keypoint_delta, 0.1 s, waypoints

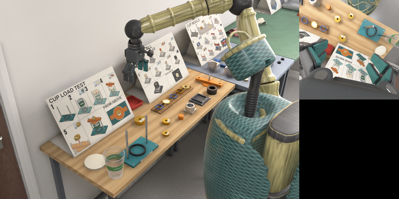R -69 821 1444, 0 100 0, -51 0 -86, 112. Camera 1139, 0 55 83, 100 1 0

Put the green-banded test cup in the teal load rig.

R494522465482501508519499490
